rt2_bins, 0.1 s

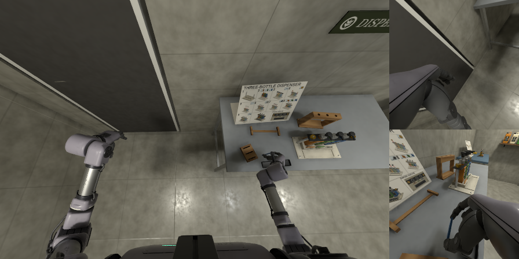R 354 -486 77, 47 13 -88, 10 -99 -9, 29, tips 14 15 124, 23 73 125, 5 45 62, -12 43 56, -28 40 51. L 394 404 240, -22 22 -95, -92 26 28, 96, tips 15 12 123, 26 -105 124, 5 -106 125, -16 -106 122, -40 -102 103. Base. Camera 216 -2 917, 36 -1 -93, -3 -100 0

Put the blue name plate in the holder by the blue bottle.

0 128 128 128 128 128 128 218 128 128 128 128 128 128 128 128 128 128 128 128 128 128 128 128 128 128 128 128 128 0 128 128 128 128 128 128 128 128 128 128 128 128 128 128 128 128 125 128
